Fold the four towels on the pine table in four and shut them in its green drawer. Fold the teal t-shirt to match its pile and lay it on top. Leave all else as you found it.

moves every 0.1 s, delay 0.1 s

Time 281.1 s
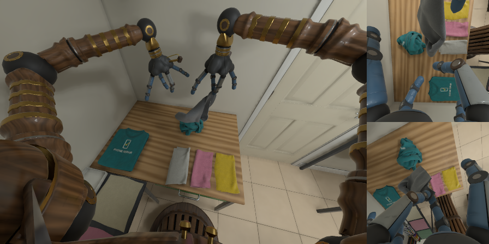C549 R539594389500600500519500402000t500496678i615500677m498514684r384500677e616528318 L477601403525597495554482418045t500533679i644500660m500468678r356500659e377545342 E511549

L497497499t500499500
L497497499
R500499498 L497497499
L497497499
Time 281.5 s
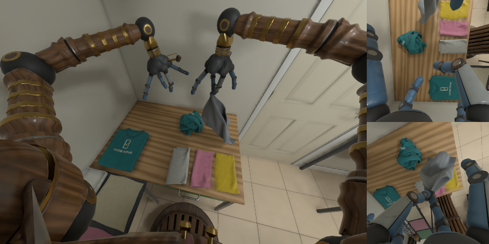C549 R539594389500600500519500402000t500496678i615500677m498514684r384500677e616528318 L475600404525597495554482418044t500532679i646500658m500468679r354500658e376545341 E511549

L498497499
L499497499
hold
hold
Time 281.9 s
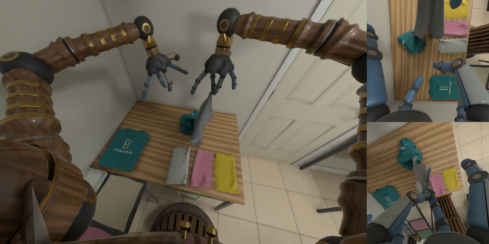C549 R539595389500600500519500402000t500496678i615500677m498514684r384500677e616528318 L474600404525597495554482418044t500532679i646500658m500468679r354500658e376545341 E511549

hold
hold
hold
hold
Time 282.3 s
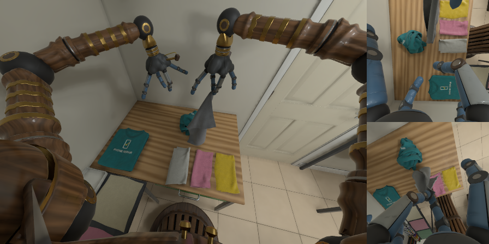C549 R539595389500600500519500402000t500496678i615500677m498514684r384500677e616528318 L474600404525597495554482418044t500532679i646500658m500468679r354500658e376545341 E511549

hold
L498505497503502500500
L494512495507505499500e489509494
L489520493510508499500e481513488
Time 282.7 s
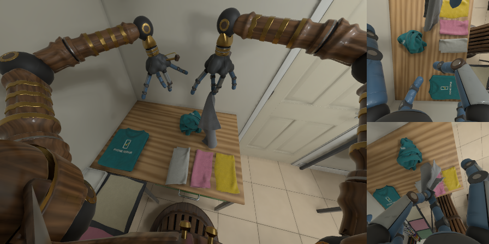C549 R539595389500600500519500402000t500496678i615500677m498514684r384500677e616528318 L473602404525597497552484416044t500532679i646500658m500468679r354500658e373547339 E511549

L486525492512510498500e478517485
L487527492513510498500e475522482
L489527491513509498500
L495525490512506494500
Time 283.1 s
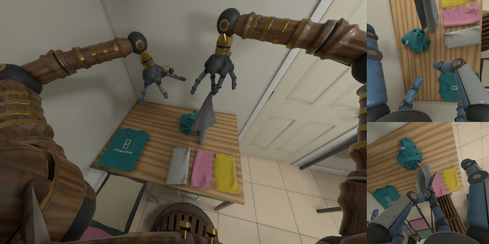C549 R539595389500600500519500402000t500496678i615500677m498514684r384500677e616529318 L468613402529595511539499408044t500532679i646500658m500468679r354500658e362555331 E511549

L501524490510502490500
L507524489508498487500
L512523488507496485500e482545476
L514521487506496484500e485546475
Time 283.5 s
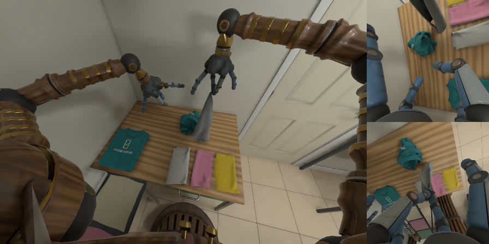C549 R539595389500600500519500402000t500496678i615500677m498514684r384500677e616529318 L469624398543587524538507408044t500532679i646500658m500468679r354500658e352573320 E511549

L515521487506496484500
L515522487507496484500
L515523487507496483500
L515522487507496483500
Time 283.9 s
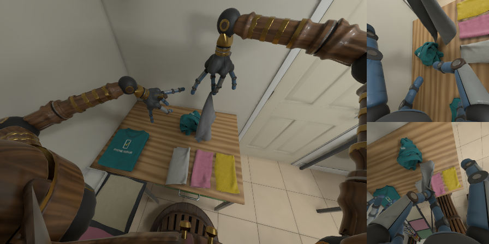C549 R539595389500600500519500402000t500496678i615500677m498514684r384500677e616529318 L476633394561572535545505411044t500532679i646500658m500468679r354500658e348597307 E511549

L516521487507496484500e505558465
L517519487507497484500e509554464
L517518487508499484500e512551463
L518517487508500484500e514546465
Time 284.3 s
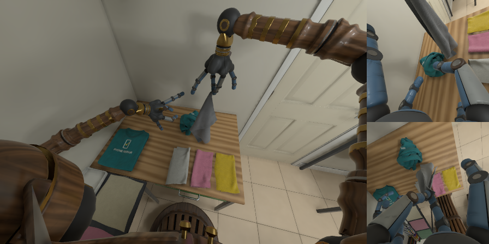C549 R539595389500600500519500402000t500496678i615500677m498514684r384500677e616529318 L483641389574550544550502413044t500532679i646500658m500468679r354500658e351621290 E511549

L518517487508500485500e514538469
R501499499 L519516487508500485500e512528475
L519516487508500485500e506514486
L516513489507500487500e500501499
